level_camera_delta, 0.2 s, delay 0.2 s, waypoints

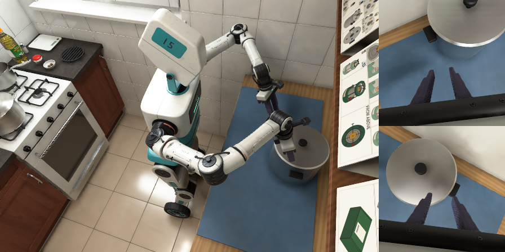R 350 1005 553, 34 94 0, 1 0 -100, 52. L 348 1072 823, 34 91 -25, -59 0 -81, 39. Base. Camera 1273, -7 81 58, 100 8 0

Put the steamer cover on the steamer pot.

done
